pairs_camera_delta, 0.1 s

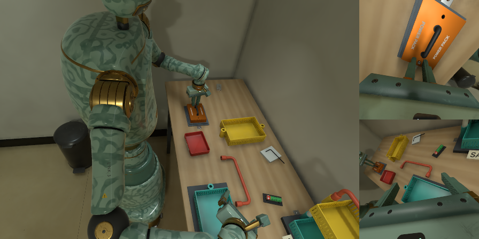R 197 292 684, 37 -6 93, 66 72 -22, 110. L 91 -94 1213, -7 69 72, -94 20 -28, 17. Base. Camera 861, 7 -68 -73

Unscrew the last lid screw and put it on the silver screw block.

R: position x=+0 y=+0 z=+0 | L: position x=+0 y=+0 z=+0 rotation rx=+0.0 ry=-0.1 rz=-0.1 grip=-17 | base forward=+0 left=+0 turn_left=+0.0
